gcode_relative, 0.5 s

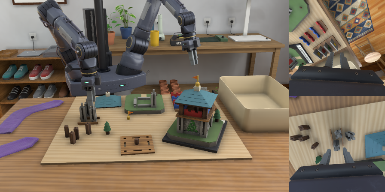R 548 -188 111, 0 0 -100, -92 40 0, 39. L 447 375 191, 22 13 -97, -51 86 0, 20. Base. Camera 1653 -374 588, -86 33 -38, 37 93 -2

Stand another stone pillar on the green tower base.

T1 G91 G1 X0.4 Y-0.6 Z-39.2 A-0.2 B-0.1 C0.2 S39.2
